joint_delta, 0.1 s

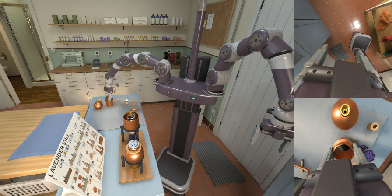R joints 84 70 16 51 17 39 -76, 152 -723 943, 18 -7 -98, -35 -94 0, 61. L joints 45 17 34 92 0 37 -45, 331 455 1116, 0 0 -100, 0 -100 0, 94. Torso joints 886. Base. Camera 966 200 1585, -76 -44 -48, -50 86 1

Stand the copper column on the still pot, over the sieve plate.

R492442514544498500507490 L501502500499500500499500 B500500500
